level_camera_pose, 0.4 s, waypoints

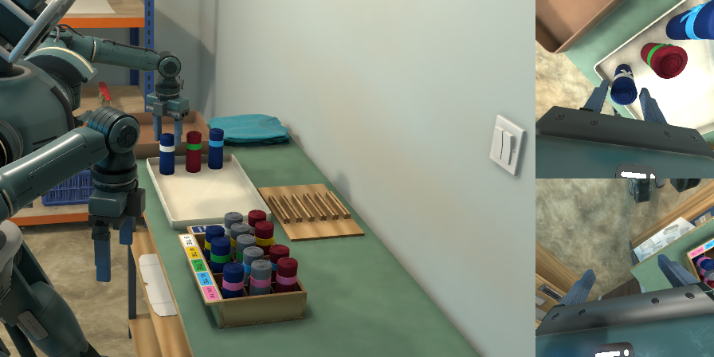R -202 640 1136, 0 100 0, 12 0 99, 110. L -224 814 2102, 1 100 0, 87 -1 -49, 54. Base. Camera 921, 2 40 92, 100 -6 0
R450660534500600500512500599110 L444704775501600500587499451054 B500500500

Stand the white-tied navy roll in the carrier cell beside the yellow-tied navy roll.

L444703775501600500587499451032
